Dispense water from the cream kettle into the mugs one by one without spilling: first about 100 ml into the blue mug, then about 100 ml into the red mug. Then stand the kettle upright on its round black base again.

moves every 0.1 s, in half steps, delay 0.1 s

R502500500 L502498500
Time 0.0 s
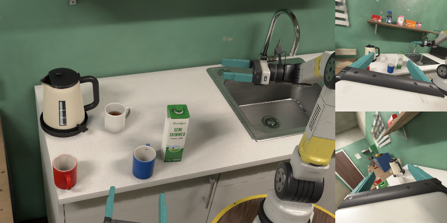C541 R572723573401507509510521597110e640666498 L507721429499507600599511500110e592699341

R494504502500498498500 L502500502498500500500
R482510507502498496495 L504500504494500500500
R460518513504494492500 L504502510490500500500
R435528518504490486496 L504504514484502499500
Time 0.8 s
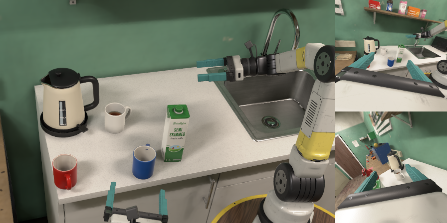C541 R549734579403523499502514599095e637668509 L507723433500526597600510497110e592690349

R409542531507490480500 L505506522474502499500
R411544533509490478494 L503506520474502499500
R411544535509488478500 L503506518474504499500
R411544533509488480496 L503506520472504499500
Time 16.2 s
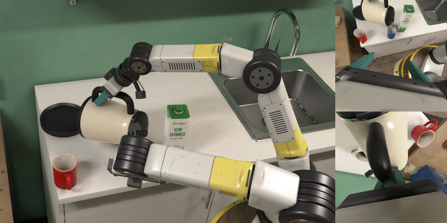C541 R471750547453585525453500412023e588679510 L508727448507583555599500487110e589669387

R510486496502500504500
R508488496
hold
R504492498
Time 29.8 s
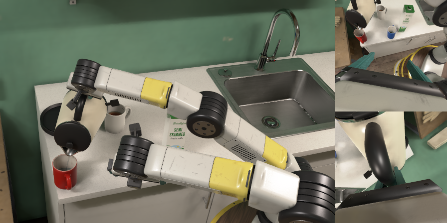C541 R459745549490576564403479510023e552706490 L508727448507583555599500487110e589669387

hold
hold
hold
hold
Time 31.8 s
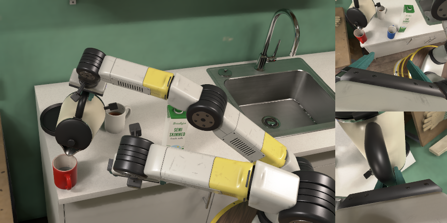C541 R458753555485586548403478510023e553707499 L508727448507583555599500487110e589669387

R526516509476516503500
R532508503474520505500
R534506505474522505500
R530508507474522507500
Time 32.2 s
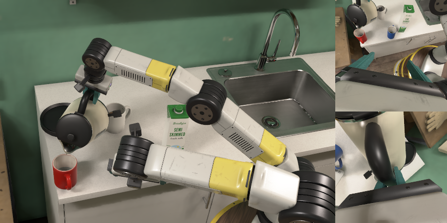C541 R463758558488594532406479526023e554709507 L508727448507583555599500487110e589669387

R526510509472522507500
R520506509472522509500
R516506511474522511500
R512504510474522511500
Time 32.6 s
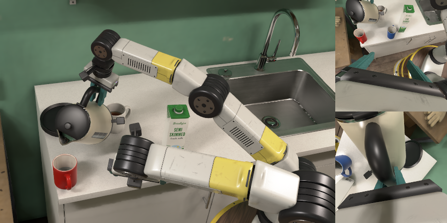C541 R467762560487598515413482546023e556709515 L508727448507583555599500487110e589669387

R508504512472522513500
R501506516473522515500
R497504516473522515500
R491506518473522515500
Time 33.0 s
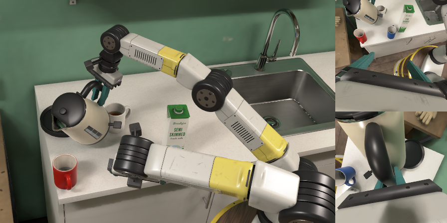C541 R467765563479598499424485563023e559709523 L508727448507583555599500487110e589669387

R487506522475522517500
R483506523477522519500
R481506523477522521500
R479508527477522521500
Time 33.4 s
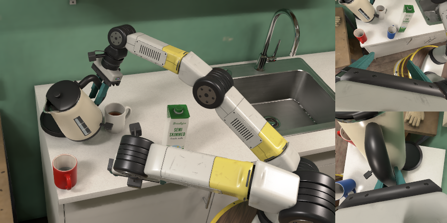C541 R463768569467593487438489578023e561713531 L508727448507583555599500487110e589669387

R477510531477522523500
R477516535479522523500
R479518539479522523500
R481524541481522525500
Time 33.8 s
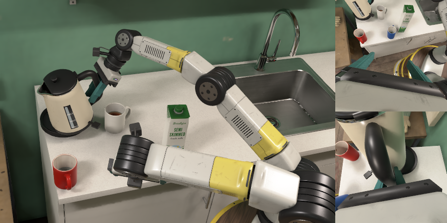C541 R458773576450585481455493589023e564716538 L508727448507583555599500487110e589669387

R483530541483522525500
R487530538485518522500
R491532530487514518500
R497526518492510514500
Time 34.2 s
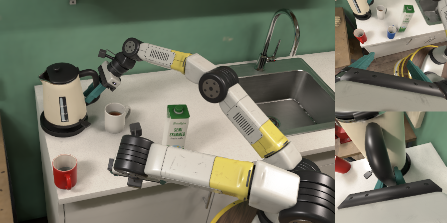C541 R454781586436574481470498595023e568720545 L508727448507583555599500487110e589669387

R500516508
R500502500
R500496498498500506500
hold
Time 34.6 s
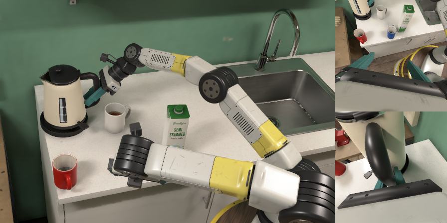C541 R453786588434573482473500596023e568722547 L508727448507583555599500487110e589669387

hold
R502492500498502506500
R500498502498504508500
R500502500498506508500
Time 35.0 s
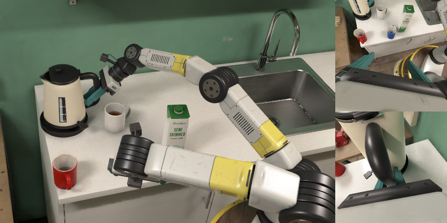C541 R453786588433572483475499597023e568722547 L508727448507583555599500487110e589669387

R504508498498508506500
R502508498
R502506498
R502504500
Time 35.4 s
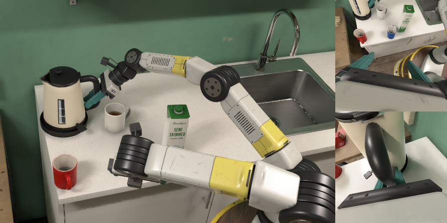C541 R453790588432572486479500598023e569720547 L508727448507583555599500487110e589669387

R502502500498500508500
R502498498
R502496498498500506500
hold
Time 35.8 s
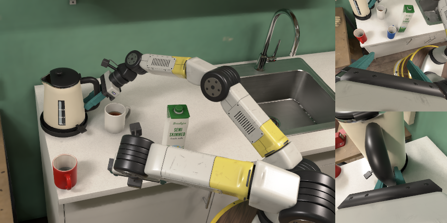C541 R453791588431571486479500598023e569721548 L508727448507583555599500487110e589669387

hold
R500500498498500502538
hold
hold
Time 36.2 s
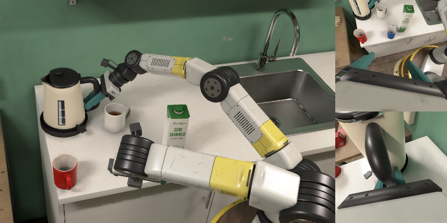C541 R453791588431571486479500598023e569721548 L508727448507583555599500487110e589669387

hold
hold
hold
hold
